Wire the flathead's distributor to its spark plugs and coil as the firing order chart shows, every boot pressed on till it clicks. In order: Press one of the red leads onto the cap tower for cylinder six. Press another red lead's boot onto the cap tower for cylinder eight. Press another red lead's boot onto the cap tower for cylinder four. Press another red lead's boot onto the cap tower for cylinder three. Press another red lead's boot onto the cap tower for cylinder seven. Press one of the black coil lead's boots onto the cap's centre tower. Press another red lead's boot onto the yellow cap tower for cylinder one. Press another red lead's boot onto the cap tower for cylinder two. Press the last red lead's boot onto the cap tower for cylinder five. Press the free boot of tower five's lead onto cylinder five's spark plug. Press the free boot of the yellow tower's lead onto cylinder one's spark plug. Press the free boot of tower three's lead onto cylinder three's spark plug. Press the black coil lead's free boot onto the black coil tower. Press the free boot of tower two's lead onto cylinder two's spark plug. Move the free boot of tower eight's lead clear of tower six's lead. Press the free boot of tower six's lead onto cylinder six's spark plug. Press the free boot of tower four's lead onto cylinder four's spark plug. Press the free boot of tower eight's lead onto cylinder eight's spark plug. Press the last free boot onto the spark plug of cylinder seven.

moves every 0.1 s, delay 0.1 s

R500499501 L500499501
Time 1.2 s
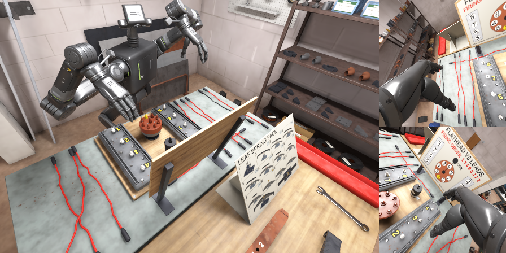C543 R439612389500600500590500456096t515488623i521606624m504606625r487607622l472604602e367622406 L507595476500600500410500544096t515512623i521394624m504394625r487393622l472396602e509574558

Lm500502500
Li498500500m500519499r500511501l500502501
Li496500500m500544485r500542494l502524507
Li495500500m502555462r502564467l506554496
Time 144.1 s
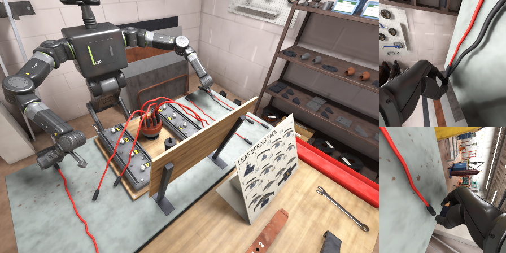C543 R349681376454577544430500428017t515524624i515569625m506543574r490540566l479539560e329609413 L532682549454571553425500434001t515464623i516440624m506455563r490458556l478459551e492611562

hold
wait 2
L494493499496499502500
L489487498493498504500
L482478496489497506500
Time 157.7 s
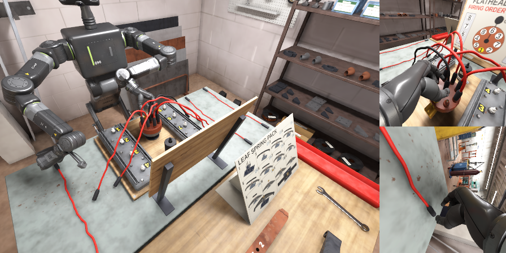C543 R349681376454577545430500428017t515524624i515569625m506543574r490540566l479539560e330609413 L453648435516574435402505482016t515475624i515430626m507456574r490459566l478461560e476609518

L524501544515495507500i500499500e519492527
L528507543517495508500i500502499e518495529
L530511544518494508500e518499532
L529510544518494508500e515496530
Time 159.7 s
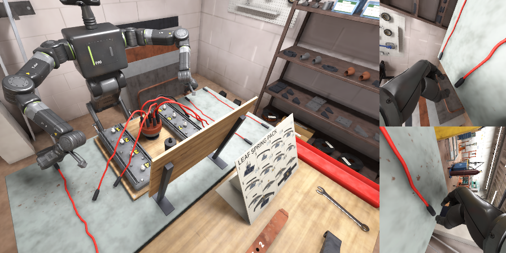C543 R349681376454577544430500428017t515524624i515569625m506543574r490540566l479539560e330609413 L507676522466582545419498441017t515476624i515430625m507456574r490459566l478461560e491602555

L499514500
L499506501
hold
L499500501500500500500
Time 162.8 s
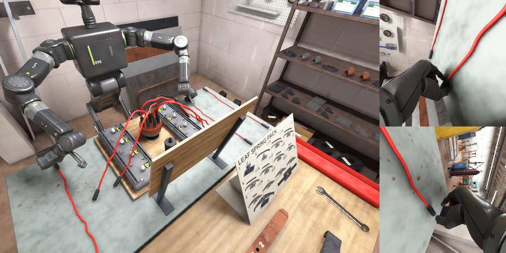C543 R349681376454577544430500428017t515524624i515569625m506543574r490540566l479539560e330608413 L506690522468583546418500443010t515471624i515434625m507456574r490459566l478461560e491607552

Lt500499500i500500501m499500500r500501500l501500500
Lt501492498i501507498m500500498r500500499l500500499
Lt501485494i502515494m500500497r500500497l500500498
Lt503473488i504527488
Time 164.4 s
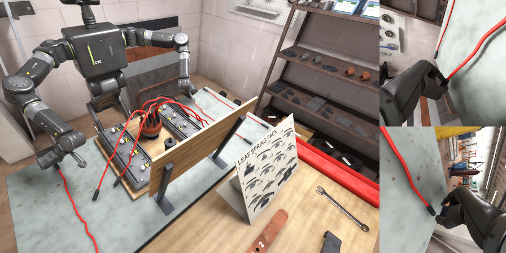C543 R349681376454577544430500428017t515524624i515569625m506543574r490540566l479539560e330608413 L506682522468583546418500443001t515464623i516439624m507455563r490457556l478458551e491603554

hold
hold
hold
hold
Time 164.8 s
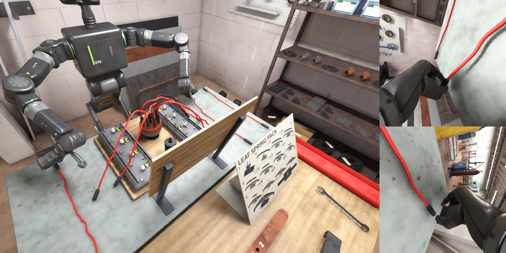C543 R349681376454577544430500428017t515524624i515569625m506543574r490540566l479539560e330608413 L506682522468583546418500443001t515464623i516439624m507455563r490457556l478458551e491603554

hold
L498493501497501501500
L496485502494501502500
L494471504489501503500
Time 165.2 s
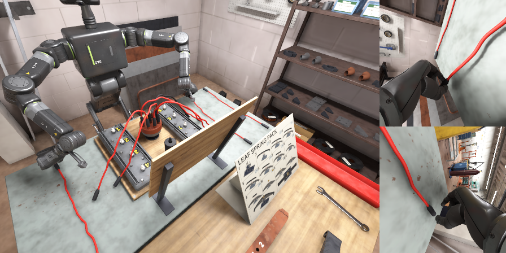C543 R349681376454577545430500428017t515524624i515569625m506543574r490540566l479539560e330608413 L505679522467584543417497444001t515464623i516439624m507455563r490457556l478458551e492602558

L492460505485502504500e502478539
L491453505482503506500e500478546
L490452505481503507500e496483546
L490452505481502507500e494488545
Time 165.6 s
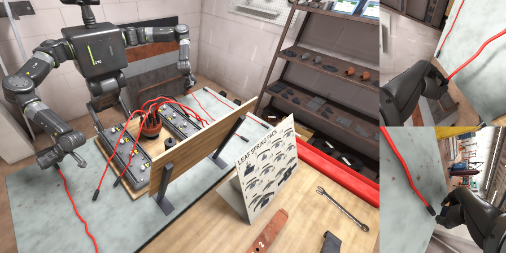C543 R349681376454577545430500428017t515524624i515569625m506543574r490540566l479539560e330608413 L501662523462590523416478450001t515464623i516439624m507455563r490457556l478458551e491593576

L490453505481502506500e492493541
L490452505481503506500e490495540
L490453505482503507500e489497537
L490452504481503507500
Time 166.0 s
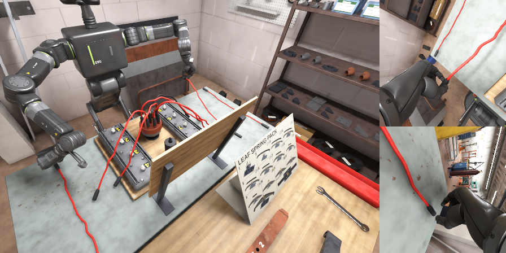C543 R349681376454577545430500428017t515524624i515569625m506543574r490540566l479539560e330609413 L497643524455589500417458462001t515464623i516439624m507455563r490457556l478458551e487591593

L490452504481503506500
L490453505481503506500
L489453505481503507500
L489453504481503507500
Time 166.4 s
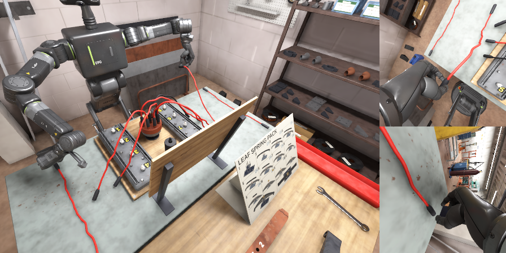C543 R349681376454577545430500428017t515524624i515569625m506543574r490540566l479539560e330609413 L493623525447582478421443479001t516464623i516439624m507455563r490457556l478458551e483592604

L490453504481502506500
L490453504481502506500
L490454504481503507500
L490455504481503507500
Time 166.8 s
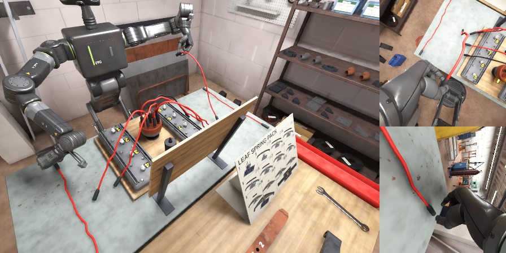C543 R349681376454577544430500428017t515524624i515569625m506543574r490540566l479539560e330609413 L489603526439568460426433499001t516464623i516439624m507455563r490457556l478458551e479594610

L490454504481503506500
L489456502481503505500
L487459499480503505500
L484469490481504503500
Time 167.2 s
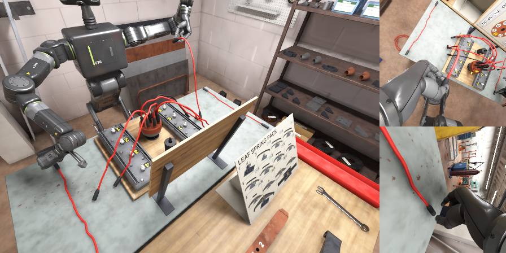C543 R349681376454577544430500428017t515524624i515569625m506543574r490540566l479539560e330609413 L484585526433550446431430521001t518463623i516439624m507455563r490457556l478458551e478595613

L480481481481504499500
L477502470485504495500
L475520462489503491500
L476531459492503489500
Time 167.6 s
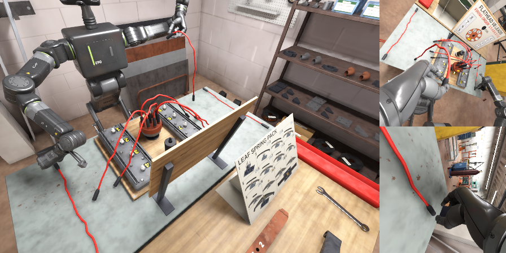C543 R349681376454577544430500428017t515524624i515569625m506543574r490540566l479539560e330609413 L475584514432542440429441539001t519463622i516439624m507455563r490457556l478458551e477597615

L478534459493502488500t499471486i506531484
L478536459494502488500
L478536459495501488500e507493487
L477536459495501488500e511491482
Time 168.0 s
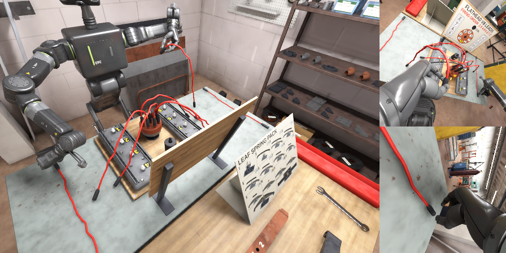C543 R349681376454577544430500428017t515524624i515569625m506543574r490540566l479539560e330609413 L467599497437547438422457546001t518463623i516439624m507455563r490457556l478458551e479596611

L477535460494502488500e512489477
L477537461494502488500e514490470
L477536460494502488500e517492463
L477536460494502488500
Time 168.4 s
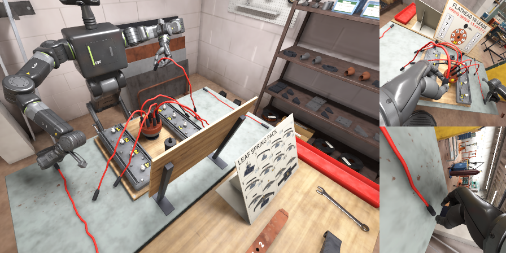C543 R349681376454577544430500428017t515524624i515569625m506543574r490540566l479539560e330609413 L458613480444552436418474551001t518463623i516439624m507455563r490457556l478458551e485592599

L478536460494502488500
L477537460494501488500
L478535460494501488500
L483531462494501489500
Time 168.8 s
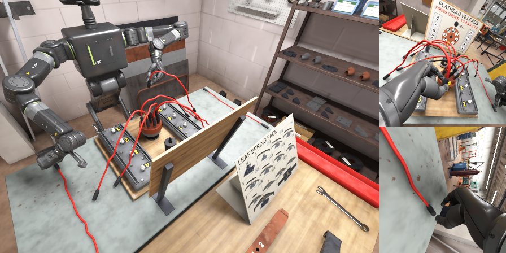C543 R349681376454577544430500428017t515524624i515569625m506543574r490540566l479539560e330609413 L450629463451556433417492555001t517463623i516439624m507455563r490457556l478458551e491595577

L489528466495501490500
L494523475496501493500e500517467
L497518482497500496500e499513477
L499510491498500498500
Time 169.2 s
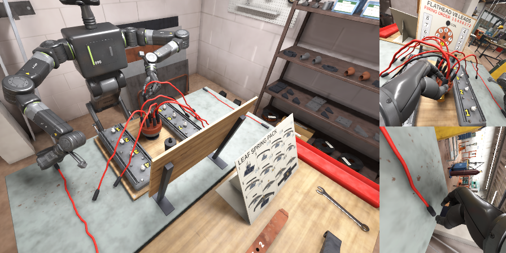C543 R349681376454577544430500428017t515524624i515569625m506543574r490540566l479539560e330608413 L447639451455557431418503557001t516463623i516439624m507455563r490457556l478458551e492602562

L500505497
L500501500500500499500
hold
hold
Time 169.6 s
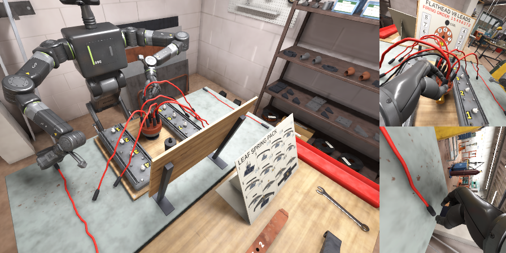C543 R349681376454577544430500428017t515524624i515569625m506543574r490540566l479539560e330608413 L447640450456557431418504557001t515463623i516439624m507455563r490457556l478458551e492603561

hold
hold
hold
hold
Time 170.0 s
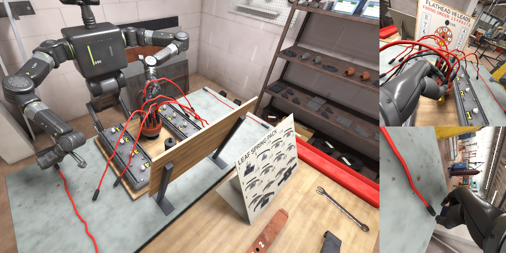C543 R349681376454577545430500428017t515524624i515569625m506543574r490540566l479539560e330608413 L447640450456557431418504557001t515463623i516439624m507455563r490457556l478458551e492603561

hold
hold
hold
hold
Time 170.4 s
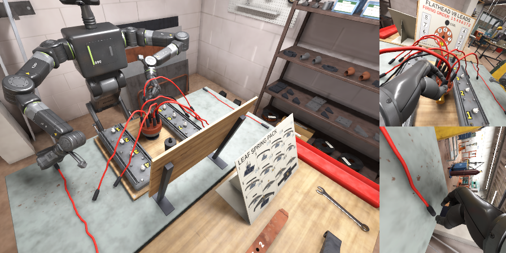C543 R349681376454577545430500428017t515524624i515569625m506543574r490540566l479539560e330608413 L447640450456557431418504557001t514463622i516439624m507455563r490457556l478458551e492603561

hold
hold
hold
hold
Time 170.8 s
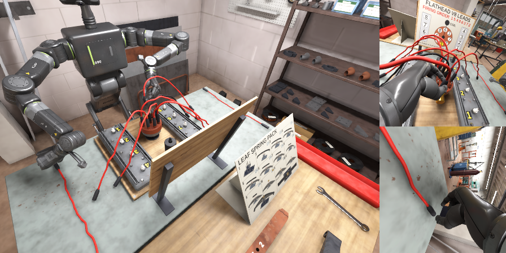C543 R349681376454577545430500428017t515524624i515569625m506543574r490540566l479539560e330608413 L447640450456557431418504557001t513463622i516439624m507455563r490457556l478458551e492603561

hold
hold
Lt507471486i505531484
hold
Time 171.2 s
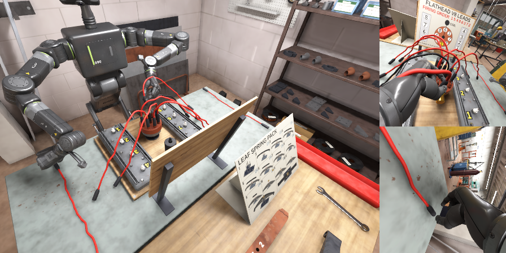C543 R349681376454577545430500428017t515524624i515569625m506543574r490540566l479539560e330608413 L447640450456557431418505557001t511463622i517439624m507455563r490457556l478458551e492603561

hold
hold
Lt509471485
hold
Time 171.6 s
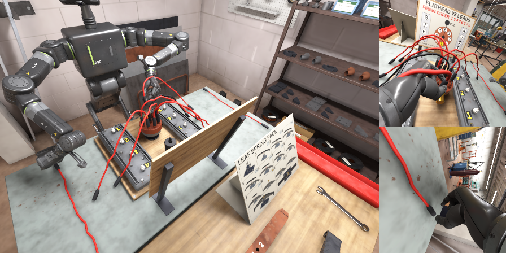C543 R349681376454577545430500428017t515524624i515569625m506543574r490540566l479539560e330608413 L447640450456557431418505557001t512463622i517439624m507455563r490457556l478458551e492603561

hold
hold
hold
hold
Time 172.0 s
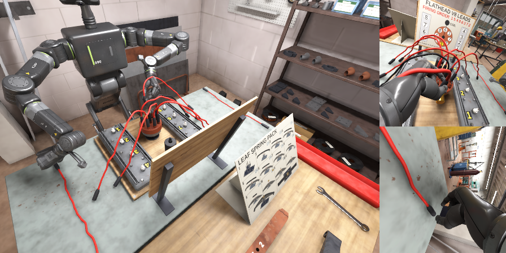C543 R349681376454577545430500428017t515524624i515569625m506543574r490540566l479539560e330608413 L447640450456557431418505557001t513464622i517439624m507455563r490457556l478458551e492603561

hold
hold
hold
hold
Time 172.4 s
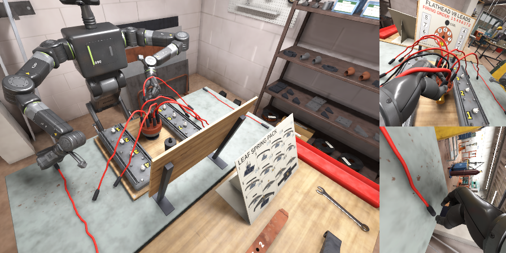C543 R349681376454577545430500428017t515524624i515569625m506543574r490540566l479539560e330608413 L447640450456557431418505557001t514464622i517439624m507455563r490457556l478458551e492603561

Lt508470485
hold
hold
hold
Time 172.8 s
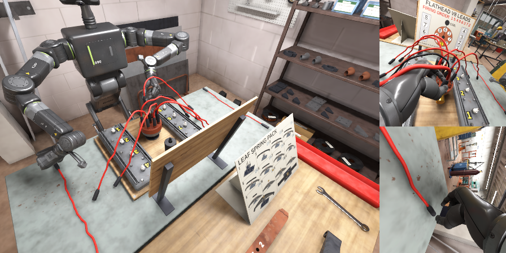C543 R349681376454577545430500428017t515524624i515569625m506543574r490540566l479539560e330608413 L447640450456557431418505557001t516464623i517439624m507455563r490457556l478458551e492603561

hold
hold
hold
hold
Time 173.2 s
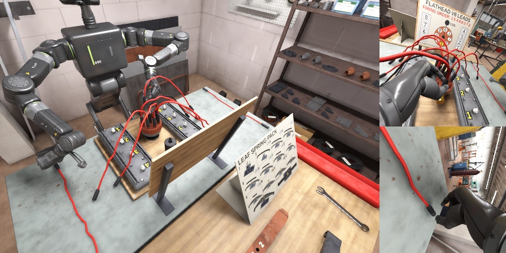C543 R349681376454577545430500428017t515524624i515569625m506543574r490540566l479539560e330608413 L447640450456557431418504557001t517464623i517439624m507455563r490457556l478458551e492603561

hold
hold
hold
hold
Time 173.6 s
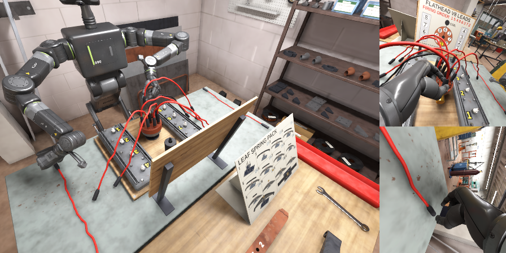C543 R349681376454577545430500428017t515524624i515569625m506543574r490540566l479539560e330608413 L447640450456557431418504557001t518464623i516440624m507455563r490457556l478458551e492603561

hold
hold
hold
hold
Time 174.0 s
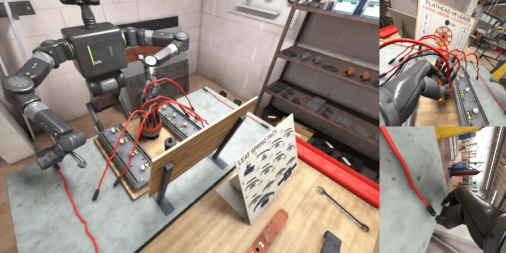C543 R349681376454577545430500428017t515524624i515569625m506543574r490540566l479539560e330608413 L447640450456557431418504557001t519464623i516440624m507455563r490457556l478458551e492603561

Lt502470485
hold
hold
hold
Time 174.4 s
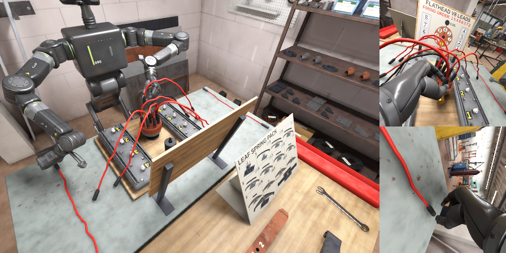C543 R349681376454577545430500428017t515524624i515569625m506543574r490540566l479539560e330608413 L447640450456557431418504557001t519464623i516440624m507455563r490457556l478458551e492603561

hold
hold
hold
Lt501470485
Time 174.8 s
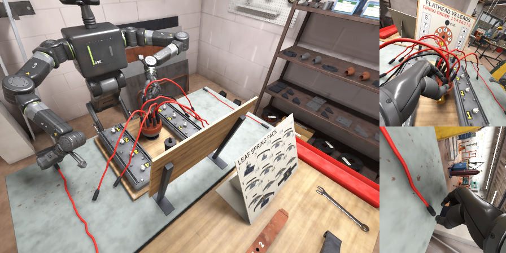C543 R349681376454577545430500428017t515524624i515569625m506543574r490540566l479539560e330608413 L447640450456557431418504557001t519464623i516440624m507455563r490457556l478458551e492603561

hold
hold
hold
hold
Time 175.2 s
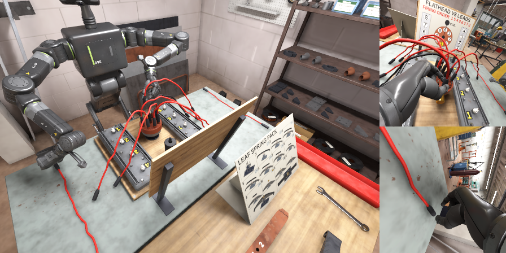C543 R349681376454577545430500428017t515524624i515569625m506543574r490540566l479539560e330608413 L447640450456557431418504557001t518464623i516439624m507455563r490457556l478458551e492603561

R500505502 L500502492502500501500
R500511502499499499500 L501505483504500502500
R500514502 L501507477505500503500
R500513501 L501508477505500503500
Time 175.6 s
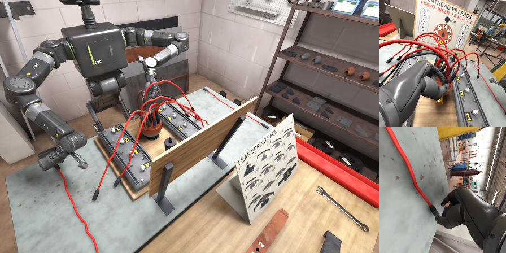C543 R349685376454578544431500428017t515524624i515569625m506543574r490540566l479539560e330611413 L447643444454559434418499557001t518464623i516439624m507455563r490457556l478458551e491603554

R500512501 L500507483504500502500t500470485e496495480
R500510501t500502500i500498500 L501507492e497498488
Rt500505500i500496500 L501507498501500500500
R501500502 L500508501
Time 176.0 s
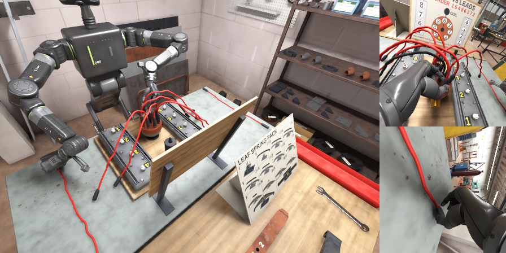C543 R349690376455578544431500428014t515526624i515568625m506543574r490540566l479539560e332613414 L447646438453561436418495557001t516464623i516439624m507455563r490457556l478458551e490602549

Rt500504500i500496500 L500509502
Rt500504500i500496500 L500509502
Ri500496500 L500510501
Rt500504500i501495500 L499510501
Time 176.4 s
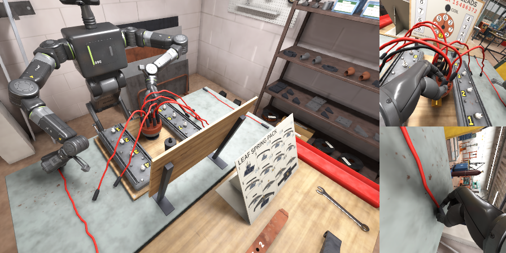C543 R349690376455578544431500428007t515531624i515563625m506544574r490540566l479539560e332613414 L447650439453561436418496557001t514464622i517439624m507455563r490457556l478458551e490605549

Rt500504500i501495500 L499508501
R499498501t500499500i500497500 Lt505471486
R500492501t501512496i502488496m500500499r500500499l500500499
R500485501t503526489i505475488m500500497r500500497l501500497
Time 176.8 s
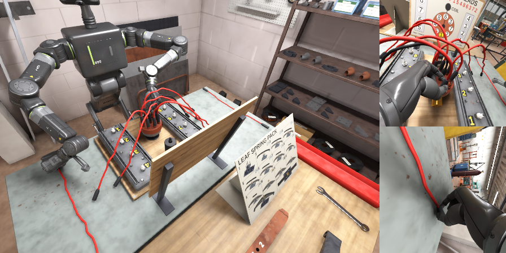C543 R349689376454578544431500428005t515532624i516560626m506544574r490540566l479539560e331613413 L447651439453561436418496557001t515464623i517439624m507455563r490457556l478458551e490606549

R500482500t505537482i507467481
R499483500i507468482m500500497r500500497 L499503502
R500488501m500500497r500500497l501500497
Rm500500497
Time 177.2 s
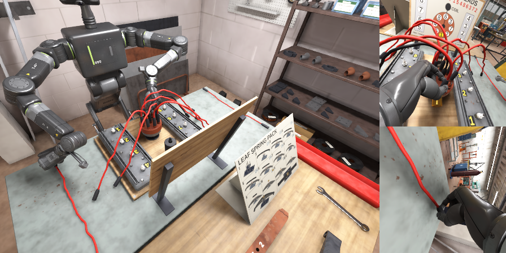C543 R349683376455578543431500428002t516534624i516558625m507544570r490540562l479539556e329609413 L447651439453561436418496557001t515464623i517439624m507455563r490457556l478458551e490606549

R500497501m500500497r500500497 L499503501
Rm500500497r500500497l500500498
hold
Rm500500497r499501498l500501498
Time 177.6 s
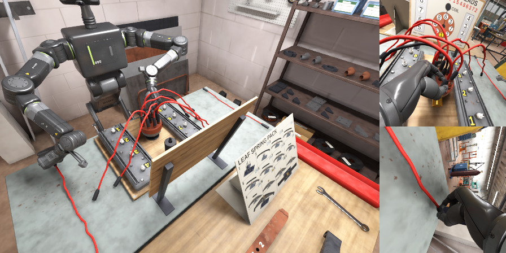C543 R349682376455578544431500428002t516534624i516558625m507544567r491540559l479539553e329609413 L447651439453561436418496557001t515464623i517439624m507455563r490457556l478458551e490606549

hold
Rm500500497l500501499
Rm500501498r500501499l500501499
R501499501
hold
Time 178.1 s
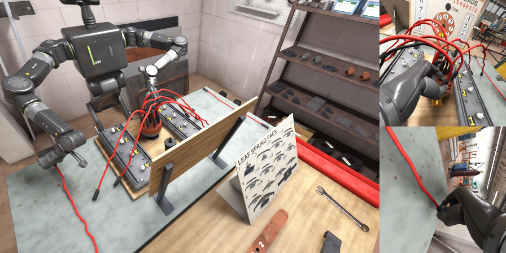C543 R349682376455578544431500428002t516534624i516558625m507545563r490541557l479541552e329609413 L447651439453561436418496557001t515464623i517439624m507455563r490457556l478458551e490606549

Rr500501499l500501499
Lt505470485
hold
hold
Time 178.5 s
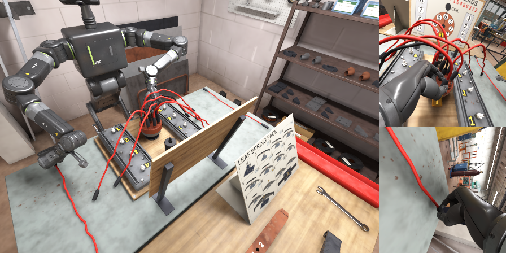C543 R349682376455578544431500428003t516534624i516558625m507545563r490542556l478542551e330609413 L447651439453561436418496557001t515464623i517439624m507455563r490457556l478458551e490606549

hold
L498505502
L498508502
L498511502
L498514502
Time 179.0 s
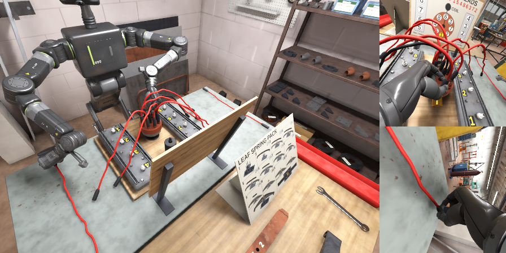C543 R349682376455578544431500428003t516534624i516558625m507545563r490542556l478542551e330609413 L447652439453560436418496557001t516464623i517439624m507455563r490457556l478458551e490607549

L498514502
hold
hold
L498509501
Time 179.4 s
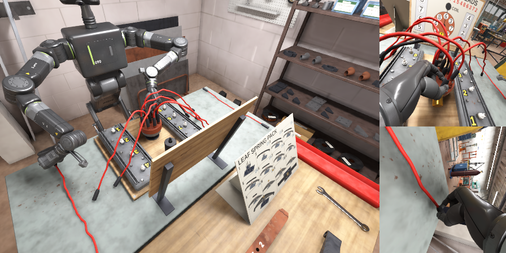C543 R349682376455578543431500428003t516534624i516558625m507545563r490542556l478542551e330609413 L448653439453560435418497557001t517464623i517440624m507455563r490457556l478458551e490609549

L499503501e500497498
L499498500e500492497
L499497500e500492497
L499496501
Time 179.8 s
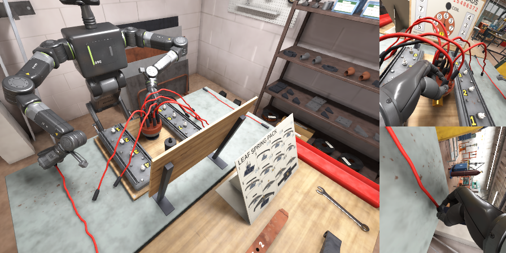C543 R349682376455578544431500428003t516534624i516558625m507545563r490542556l478542551e330609413 L448652439453561436418496557001t515464623i517440624m507455563r490457556l478458551e490606549

hold
hold
hold
hold
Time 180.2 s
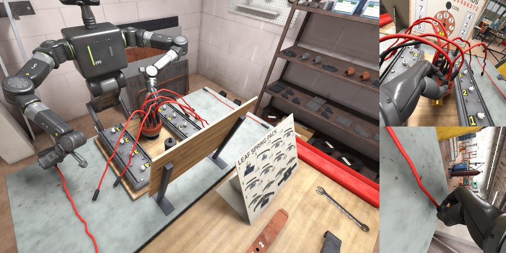C543 R349682376455578544431500428003t516534624i516558625m507545563r490542556l478542551e329609413 L447652439453561436418495557001t515464623i516439624m507455563r490457556l478458551e490606549

hold
hold
R499492503500499498500 L500498501t504479491i503521491
R499484505501499495500 L500499501t501495499i501505499
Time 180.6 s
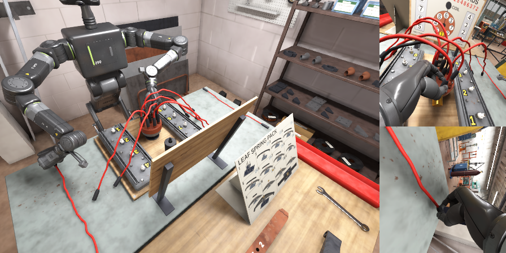C543 R349682376455578544431500428003t516534624i516558625m507545563r490542556l478542551e328609413 L447652439453561436418495557001t514464623i516439624m507455563r490457556l478458551e490606549

R499469508503498489500 Lt500501500i500499500
R499458510504497485500e464474501 Li501498500
R499449512505496483500e460471504 Lt500501500i500498500
R500447513506496482500 L500499503t500502500i500498500
